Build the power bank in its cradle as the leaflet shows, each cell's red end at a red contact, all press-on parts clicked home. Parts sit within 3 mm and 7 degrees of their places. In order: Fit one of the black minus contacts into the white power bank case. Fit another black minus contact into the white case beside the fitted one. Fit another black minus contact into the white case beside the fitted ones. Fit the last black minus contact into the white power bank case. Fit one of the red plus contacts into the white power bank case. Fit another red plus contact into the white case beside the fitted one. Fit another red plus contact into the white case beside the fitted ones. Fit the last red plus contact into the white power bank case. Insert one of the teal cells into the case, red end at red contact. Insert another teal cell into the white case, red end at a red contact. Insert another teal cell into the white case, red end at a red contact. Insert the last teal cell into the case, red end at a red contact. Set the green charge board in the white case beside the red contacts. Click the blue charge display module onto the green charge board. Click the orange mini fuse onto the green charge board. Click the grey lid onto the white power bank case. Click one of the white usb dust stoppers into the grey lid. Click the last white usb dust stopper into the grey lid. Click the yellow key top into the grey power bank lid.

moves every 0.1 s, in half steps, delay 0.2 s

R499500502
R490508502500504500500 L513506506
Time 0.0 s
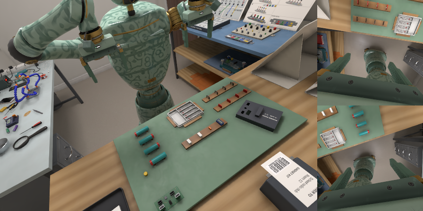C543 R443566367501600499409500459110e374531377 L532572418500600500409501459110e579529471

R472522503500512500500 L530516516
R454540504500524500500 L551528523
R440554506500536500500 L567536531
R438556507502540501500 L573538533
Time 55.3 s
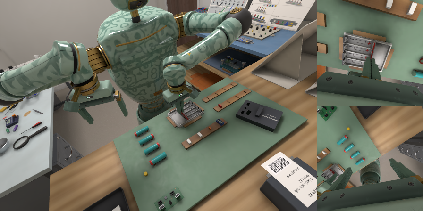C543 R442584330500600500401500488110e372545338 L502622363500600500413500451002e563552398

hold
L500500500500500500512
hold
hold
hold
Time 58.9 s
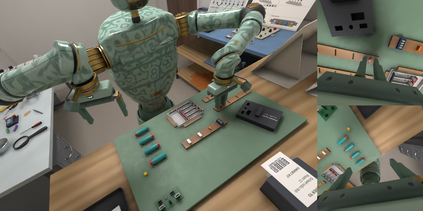C543 R442584330500600500401500488110e372546338 L545623366500600500413500451011e587558423

hold
hold
L499476502
L492452502
L464446503
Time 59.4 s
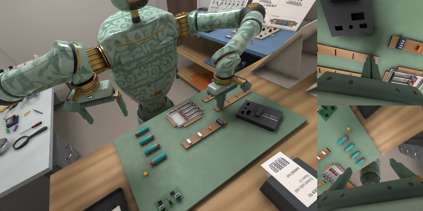C543 R442584330500600500401500488110e372546338 L545623366500600500413500451002e587558423

L434454504
L412472505
L402490507
L398498506
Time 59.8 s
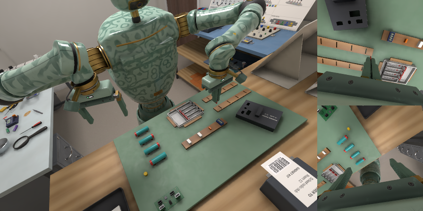C543 R442584330500600500401500488110e372546338 L537613366500600500413500451002e584550420

L400500506
L400500506e444496445
L407502507e443500450
L426514504e454506460
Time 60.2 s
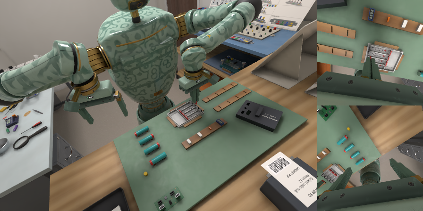C543 R442584330500600500401500488110e372546338 L516612367501600500413501452002e574546408

L451526502e466510471
L476530502e484518484
L492524502
hold
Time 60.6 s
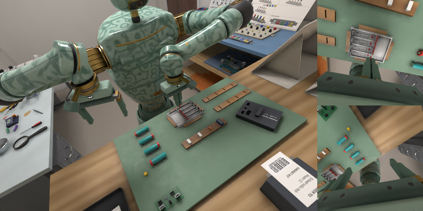C543 R442584330500600500401500488110e372545338 L500615368501600500413501451002e563546399

hold
hold
hold
hold
hold
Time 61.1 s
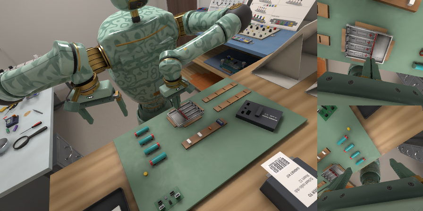C543 R442584330500600500401500488110e372545338 L499618368500600500413500452002e563549398

L499502502
L499506502
L501508503
L502508501
L500508500
L499508502
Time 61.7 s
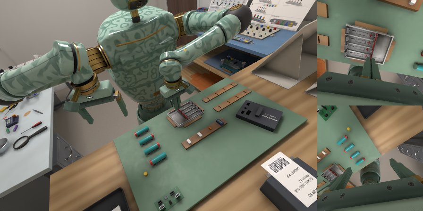C543 R442584330500600500401500488110e372545338 L499620368500600500413500452002e563549398

L499508502
L500508500
L500506500
hold
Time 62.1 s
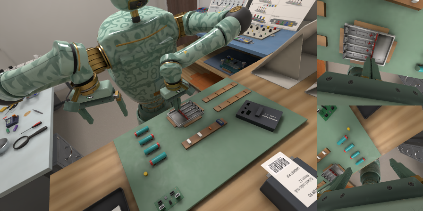C543 R442584330500600500401500488110e372545338 L499622368500600500413500452002e563551398

hold
hold
L499500502500500500512
hold
hold
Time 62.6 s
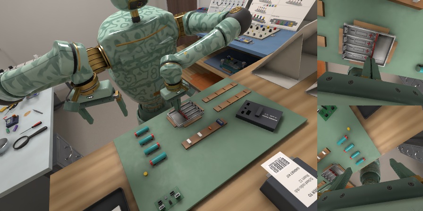C543 R442584330500600500401500488110e372545338 L499622368500600500413500452002e563551397

L500498500
R508510502500498500494 L502486501
R523532504500492500500 L505464503500502500500
R538556506500484500485 L524448511500512500500
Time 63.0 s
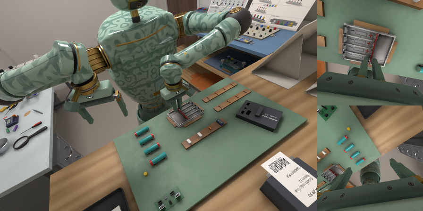C543 R442584330500600500401500488108e372545338 L499622368500600500413500452014e563551397

R552574506500474500500 L552446522500526500500
R560584508500468500491 L575452531500540500500
R561586509498464499500 L586460535500552500500e570506567
R555580508499468497500 L589464537501560498500e570512574
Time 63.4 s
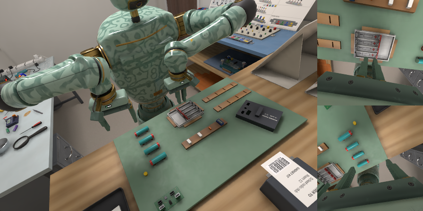C543 R451598331499600501404500473080e378548334 L507612371500600499407500464014e568546403

R546570508499476497500 L590466540501566498500e564518578
R534554505498484499500 L588466539501570498500
R517538503 L590466540501574498500
R506522501501496498500 L591466538501574498500
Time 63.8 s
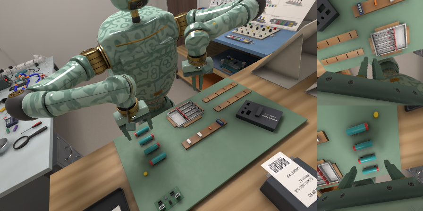C543 R462614333500600500411500454080e389555328 L526604379499600499400500508014e583548419

L589466537501572498500
L589468537501568498500
L591468538501562498500
L587468538501554498500
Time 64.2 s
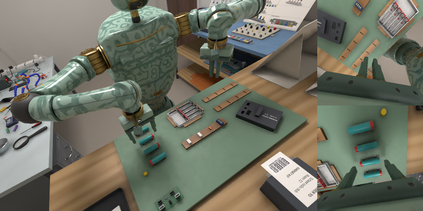C543 R464618333500600501413500451080e392557327 L545597387499600499419500558014e593552437

L575472531501542498500
L561478526501530498500
L545484518501520498500
L530488512501510498500
